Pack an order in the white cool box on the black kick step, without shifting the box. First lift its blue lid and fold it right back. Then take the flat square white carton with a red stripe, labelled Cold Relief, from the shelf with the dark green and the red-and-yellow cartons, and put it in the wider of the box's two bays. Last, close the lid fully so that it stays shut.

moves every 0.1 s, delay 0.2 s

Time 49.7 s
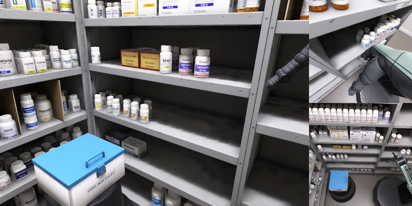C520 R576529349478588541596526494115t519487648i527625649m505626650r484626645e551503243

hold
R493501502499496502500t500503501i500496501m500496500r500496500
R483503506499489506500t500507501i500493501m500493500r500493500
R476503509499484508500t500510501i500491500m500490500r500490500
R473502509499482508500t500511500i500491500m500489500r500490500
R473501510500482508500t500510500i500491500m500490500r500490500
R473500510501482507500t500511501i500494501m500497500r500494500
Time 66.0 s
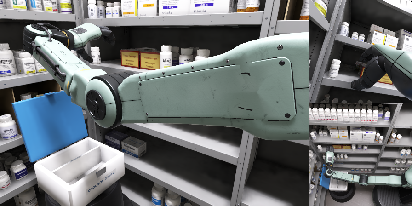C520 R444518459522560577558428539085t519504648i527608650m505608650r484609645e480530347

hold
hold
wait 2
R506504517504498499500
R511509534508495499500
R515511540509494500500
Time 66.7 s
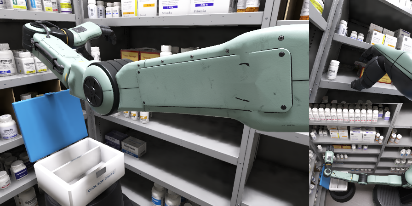C520 R445517460524560576560429538085t519504648i527608650m505608650r484609645e480527348

R515508537508494501500
R516504534505495501500
R517502532503496501500
R518500530502496502500
R519499528500497504500
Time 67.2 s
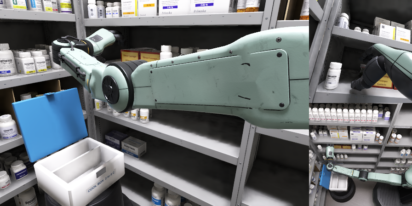C520 R452521477518550585556424533085t519504648i527608650m505608650r484609645e488528356

R520499525498497504500
R520498521497497504500
R519499519497498504500
R518498517498499504500
R516498515498499504500
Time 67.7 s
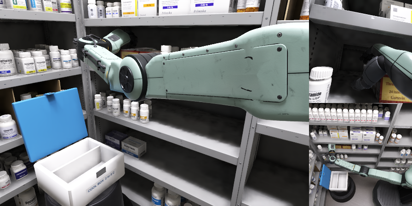C520 R463521493509552585558428537085t519504648i527608650m505608650r484609645e495525363

R515499514497499504500
R514499513497498503500
R513499511498498503500
R507499506
R502499502
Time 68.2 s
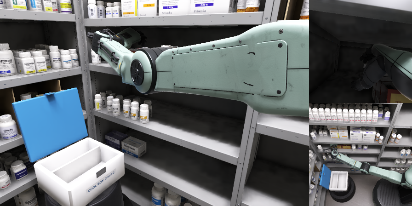C520 R472521501503556583562434542085t519504648i527608650m505608650r484609645e501522368

hold
hold
hold
R510500509499500501500
R518500517498500502500
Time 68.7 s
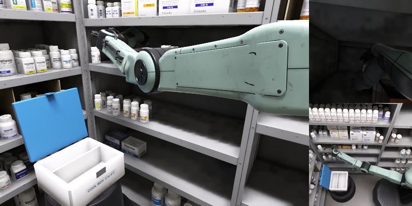C520 R474520503501557582563436543085t519504648i527608650m505608650r484609645e502522369

R519500517497499504500
R512501510497499506500
R505504505497499506500
R501505502497499504500
R500504499497500502500
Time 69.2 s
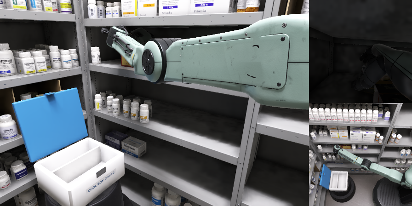C520 R481521509496560580567442546085t519504648i527608650m505608650r484609645e506517372

R498501497
R494500495500501500500
R492500493501501500500
R490500493501501500500
R490501493
